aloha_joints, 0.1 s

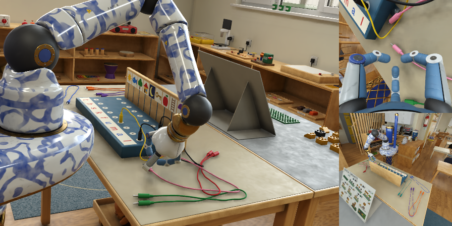R joints 1 61 -46 120 78 77 -3, 377 -92 780, 11 60 -80, -14 -78 -61, 26, tips 0 -21 132, 18 11 132, -18 10 133. Torso joints 527. Base. Camera -364 -764 1244, 73 62 -30, 67 -73 12
[0.011, 1.069, -0.796, 2.098, 1.357, 1.339, -0.053, 0.18, 0.000, -0.021, 0.132, 0.018, 0.011, 0.132, -0.018, 0.010, 0.133, 0.527, 0.000, 0.000, 0.000]

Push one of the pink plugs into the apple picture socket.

[-0.009, 1.105, -0.776, 2.081, 1.406, 1.332, -0.048, 0.19, 0.000, -0.021, 0.132, 0.018, 0.011, 0.132, -0.018, 0.010, 0.133, 0.526, 0.000, 0.000, 0.000]
